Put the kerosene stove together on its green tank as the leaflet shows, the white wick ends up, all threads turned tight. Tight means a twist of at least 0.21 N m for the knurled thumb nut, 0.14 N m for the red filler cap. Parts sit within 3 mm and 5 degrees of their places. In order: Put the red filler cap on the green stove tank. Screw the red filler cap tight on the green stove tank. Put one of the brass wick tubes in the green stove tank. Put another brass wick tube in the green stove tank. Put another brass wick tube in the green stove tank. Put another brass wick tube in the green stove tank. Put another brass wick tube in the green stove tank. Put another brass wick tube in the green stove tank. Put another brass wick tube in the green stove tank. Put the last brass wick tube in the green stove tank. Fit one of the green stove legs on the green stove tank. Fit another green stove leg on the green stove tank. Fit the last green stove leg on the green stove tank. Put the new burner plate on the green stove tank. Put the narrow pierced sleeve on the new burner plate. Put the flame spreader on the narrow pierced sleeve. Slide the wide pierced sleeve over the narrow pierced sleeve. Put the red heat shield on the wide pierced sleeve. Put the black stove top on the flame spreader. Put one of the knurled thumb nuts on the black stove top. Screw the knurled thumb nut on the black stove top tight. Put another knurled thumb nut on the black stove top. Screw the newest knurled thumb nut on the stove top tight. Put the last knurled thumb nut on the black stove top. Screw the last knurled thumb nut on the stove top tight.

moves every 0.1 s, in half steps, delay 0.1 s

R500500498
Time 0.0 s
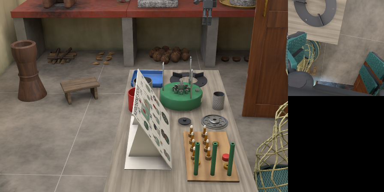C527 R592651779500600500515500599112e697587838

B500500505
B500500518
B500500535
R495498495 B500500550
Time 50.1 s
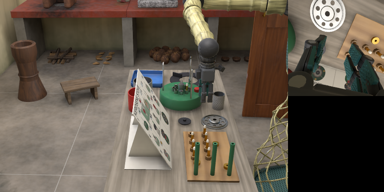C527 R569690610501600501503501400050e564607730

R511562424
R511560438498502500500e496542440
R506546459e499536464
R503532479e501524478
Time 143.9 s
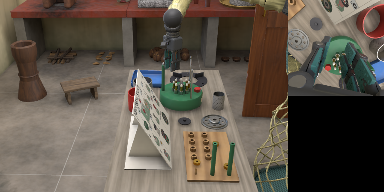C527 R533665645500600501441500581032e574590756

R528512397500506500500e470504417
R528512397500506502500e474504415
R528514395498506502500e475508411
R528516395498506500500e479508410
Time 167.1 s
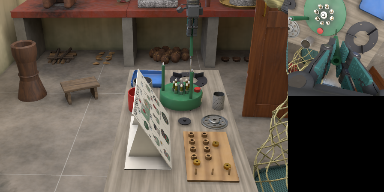C527 R561642700500600499499501600012e615590808

R500510498500500502500
R502510498
hold
R502502500
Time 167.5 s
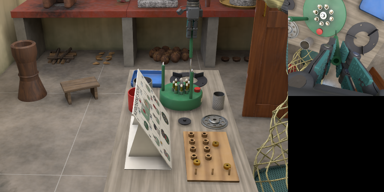C527 R561644700499600500499500600012e615591808

hold
hold
hold
R500514498
R500536498
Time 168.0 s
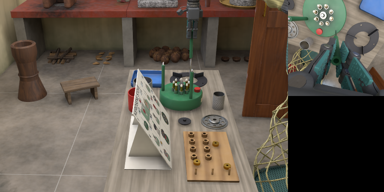C527 R561645701499600500499500600012e615591808

R500562498
R500582500
R502592500e496534501
R500592500500500500500e494534499
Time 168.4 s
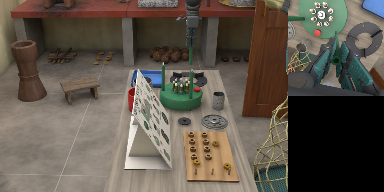C527 R561658700500600500499500600012e615594808

R500588500e494528499
R498582500e491526495
R498564500
R498544500
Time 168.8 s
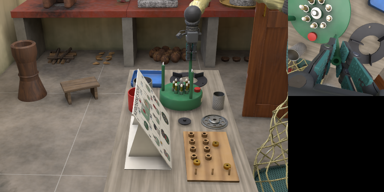C527 R561677700500600500499500600012e613601807

R498526500
R498514500
hold
hold
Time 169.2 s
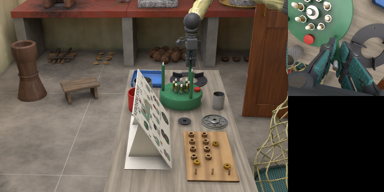C527 R561684700500600499499501600012e612603807

R500500500
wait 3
R500500500500500500520
hold
hold
